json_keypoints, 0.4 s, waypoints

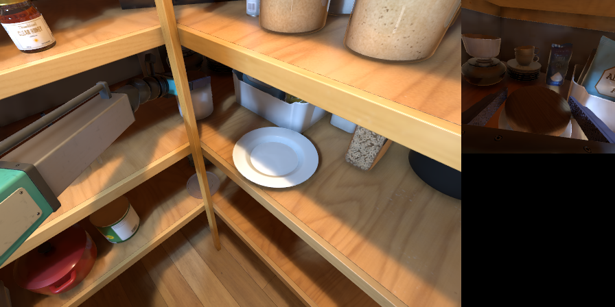R 1055 -192 147, 87 -41 -28, -43 -90 0, 128. Camera 227 -410 565, 70 8 -71, 6 -100 -6
{"arm": {"points": [951.0, -142.4, 180.5, 1086.7, -124.8, 147.3, 1023.9, -258.4, 147.6]}}

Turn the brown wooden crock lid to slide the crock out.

{"arm": {"points": [955.1, -144.0, 180.6, 1082.4, -144.4, 147.5, 1036.6, -241.8, 147.7]}}
